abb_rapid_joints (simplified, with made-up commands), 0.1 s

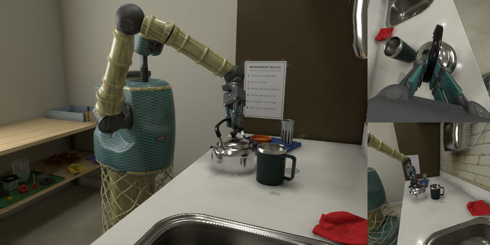R joints 148 4 53 108 -72 -79 -6, 664 48 160, 48 -46 -75, -86 -9 -50, 15. Torso joints 475. Camera 1461 -789 407, -79 58 -21, 60 80 0
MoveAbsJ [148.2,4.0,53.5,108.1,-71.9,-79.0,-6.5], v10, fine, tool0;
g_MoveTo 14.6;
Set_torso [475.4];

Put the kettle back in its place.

MoveAbsJ [148.4,3.9,53.3,108.4,-72.4,-78.6,-5.8], v20, fine, tool0;
g_MoveTo 49.8;
